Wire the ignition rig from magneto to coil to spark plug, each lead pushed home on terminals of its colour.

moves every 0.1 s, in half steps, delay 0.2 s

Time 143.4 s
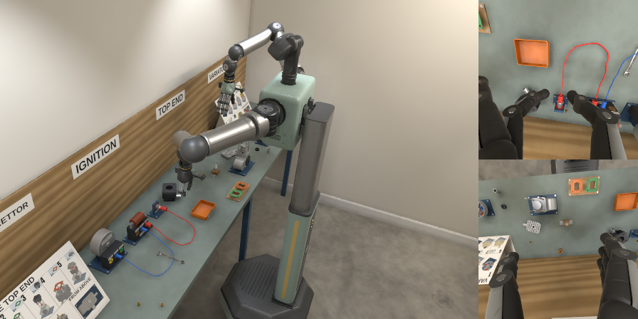C532 R496732753500600499463500407126t500425645i523574647m500574647r477574647e554637794 L455785629500599514463514408027t500523645i523397629m500478646r477397629e471682554

hold
hold
hold
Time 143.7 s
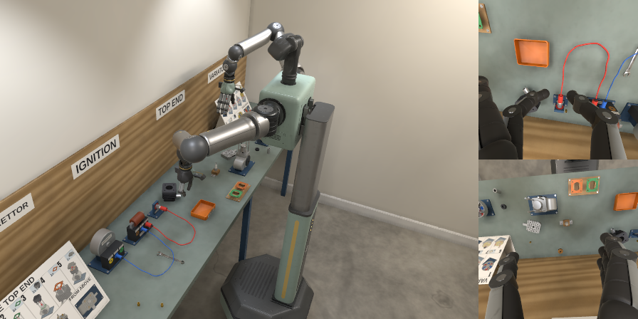C532 R496732753500600499463500407126t500425645i523574647m500574647r477574647e554637794 L455785629500599514463514408027t500523645i523397629m500478646r477397629e471682554

done
